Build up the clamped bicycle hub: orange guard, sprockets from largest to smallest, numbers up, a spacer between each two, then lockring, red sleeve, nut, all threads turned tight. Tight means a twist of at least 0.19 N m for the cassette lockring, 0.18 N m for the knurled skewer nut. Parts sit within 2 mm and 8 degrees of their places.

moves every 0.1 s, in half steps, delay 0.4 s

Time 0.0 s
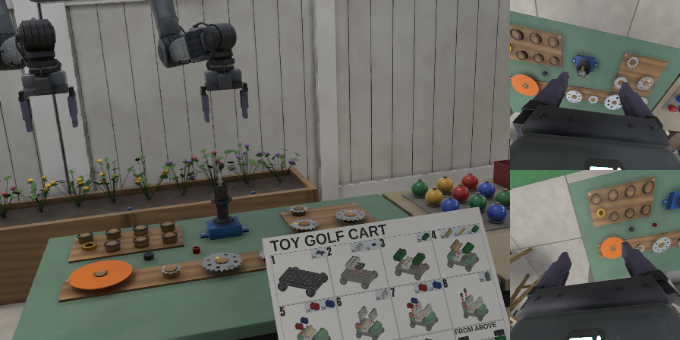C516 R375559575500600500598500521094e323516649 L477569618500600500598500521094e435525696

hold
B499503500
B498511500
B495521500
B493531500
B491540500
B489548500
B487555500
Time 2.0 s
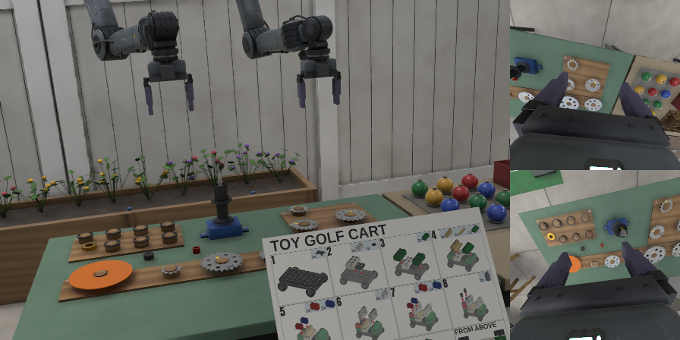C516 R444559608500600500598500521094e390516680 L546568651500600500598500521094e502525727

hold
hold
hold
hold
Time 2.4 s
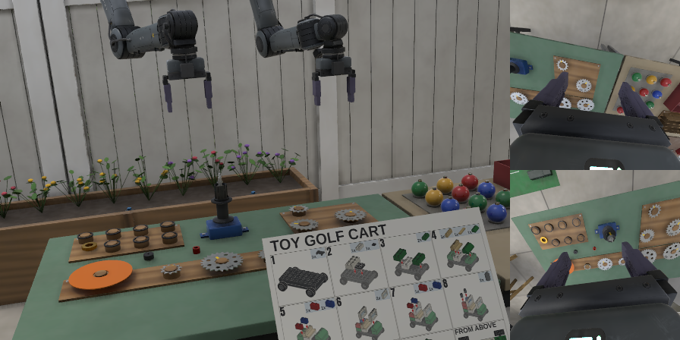C516 R453559612500600500598500521094e401516685 L556568655500600500598500521094e514525733

hold
R494498490496498503500 L502496497499500493500
R487494479491496504472 L506490490497500485468
R477486459481492505500 L511482481497500473500
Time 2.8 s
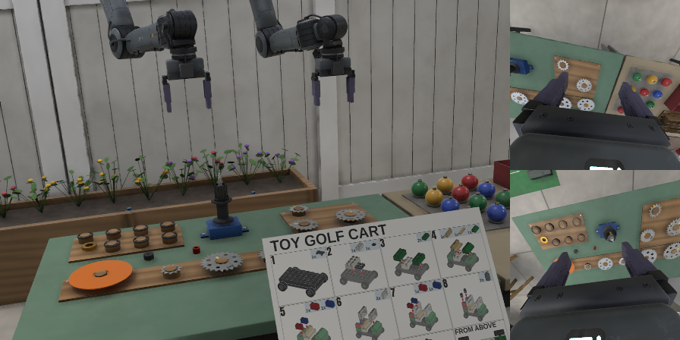C516 R453559612500600500598500521094e401516685 L555569655500600500598500521094e514525733

R467478440473486508500 L516474475496502459500
R455468417464480512500 L526468473492504445500
R447460402454474516500 L534468480491506438500
R443452397451470518500 L547478499491508438500
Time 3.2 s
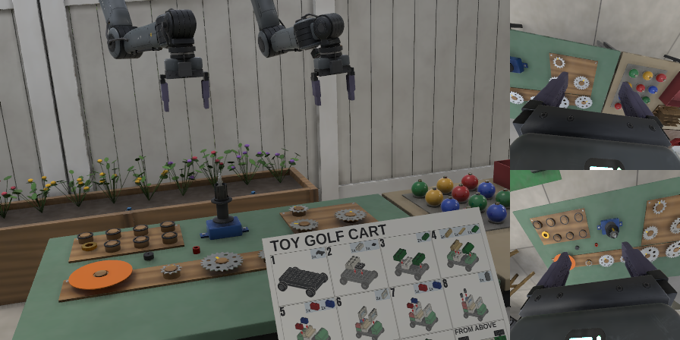C516 R451558609498600495597503523094e400516684 L556567653508600499597492521094e516525734

R444446400452468521500 L561488518491510442500
R448442413456468521500 L572498531492514452500
R452442422459466520500 L576504536493520459500
R453440428461464524500 L576506529495528465500
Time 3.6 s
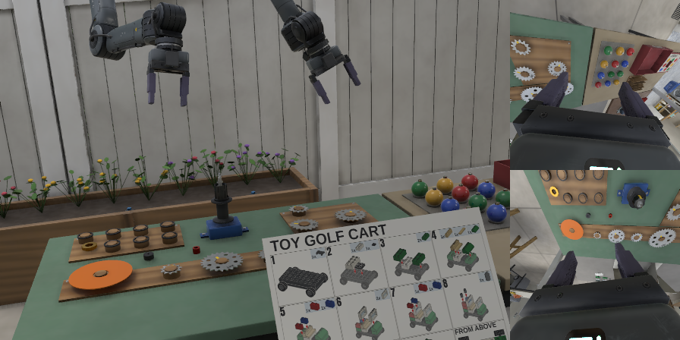C516 R441550589491593464591522536066e388515677 L563560648550586493586452520093e539517740

R448434429460460530500 L578502512496538466500
R443428434460454535500 L569494484499548469500
R438432447462452539500 L543486453501554478500
R435440461466452540500 L510480421504558484500
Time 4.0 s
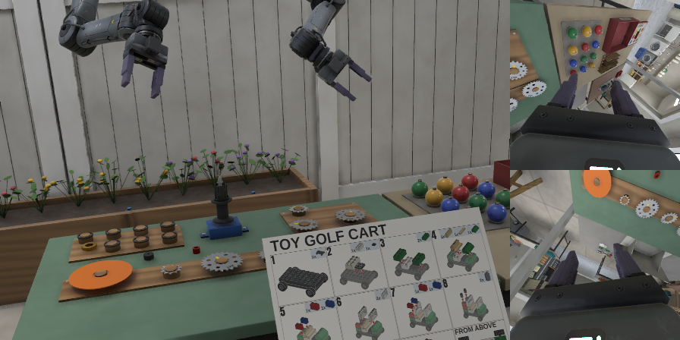C516 R429538571490574433574550545066e370509668 L579560655576562480565425514062e564496743

R430450474472452542500 L483474396507558488500
R431460484478456538500 L463468383505556491500
R439472494486464533500 L450464380503554495500e502486467
R453482499490472526500 L441458384503552495500
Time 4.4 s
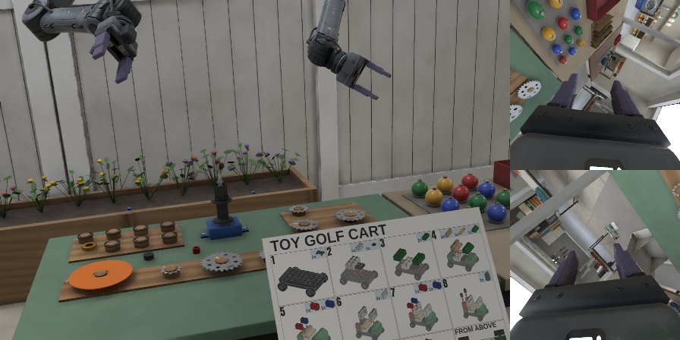C516 R416523557501549413538580546066e348496662 L592558648574546450550413493062e574481742

R469488501493482517500 L435450390504550493500
R480496503498492508500 L428446400501548494500
L421436408497546494500
L417432415497546494500
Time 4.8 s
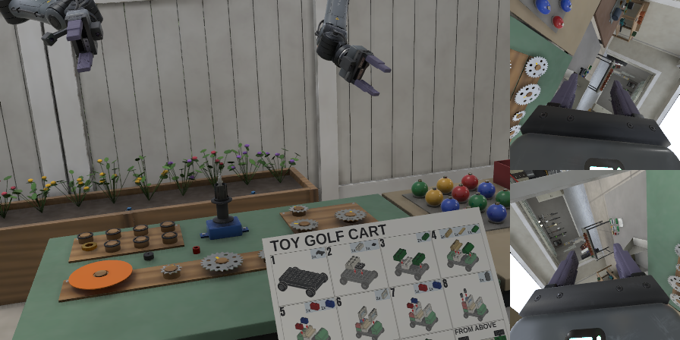C516 R402515555516538409500592539066e328483665 L583550623550543425536411472062e575478737

R502502501500500500500 L416430416497546494500
L418430417497544494500e493480450
L418432422497542494500
L425436430497540494500
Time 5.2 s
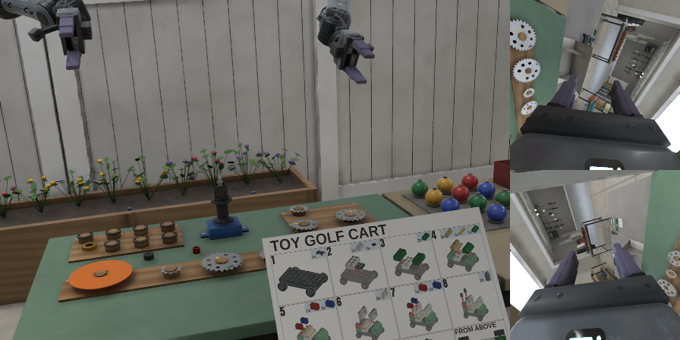C516 R398514555519537409492593537066e323479667 L567537601523541412518409462062e574476730

L437450444497534496500
L455462458499524497500
L472476473499516497500
L485486485498508499500
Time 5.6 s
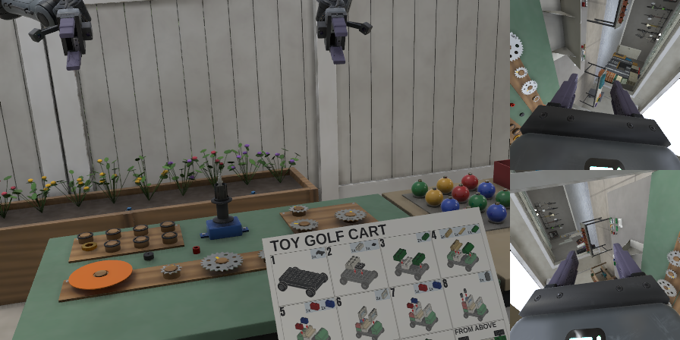C516 R399514555519537409492593537066e323480667 L549522583494538408501408462062e572472719

R500500500
L500498500500500500500
hold
L501500498
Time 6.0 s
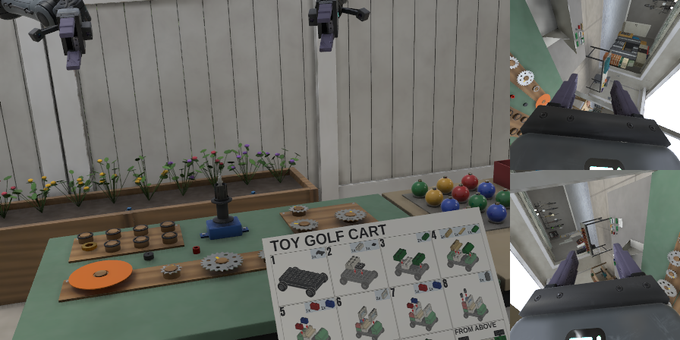C516 R399514555519537409492593537066e324479667 L540515575481538409492407463062e569470710

hold
L500500500
R500502500 L500502500
R500508500e500508500 L500508500e500506500
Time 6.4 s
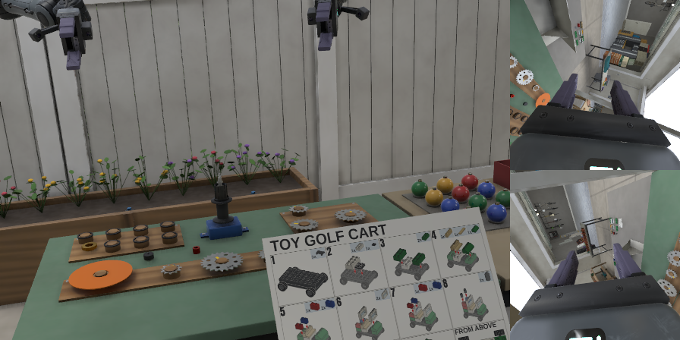C516 R399514555519537409492593537066e324479667 L539514575479538410492407463062e569470710

R500520500e500520500 L500518500e500516500
R500530500e500530500 L501530503e502528501
R500536500e500538500 L500538500e500538500
R500544500e500542500 L500546500e498544499
R500552500e502544501 L500552500e498546499
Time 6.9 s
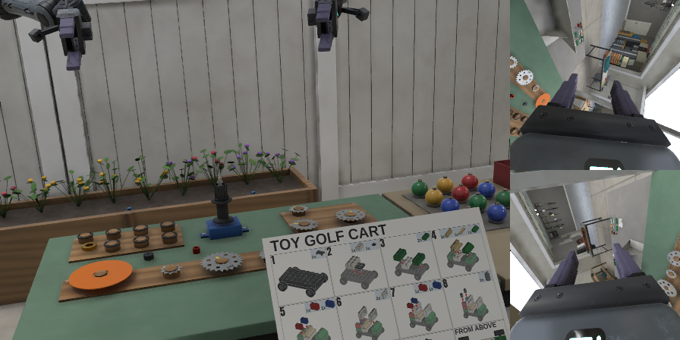C516 R399514555519537409492593537066e324480667 L539515574479537410492407463062e569470710

R500550500e502544501 L500550500e498544499
R500542500e500542500 L500542500e500542500
R500538500e500540500 L500538500e502540501
R500540500e500540500 L500540500e500540500
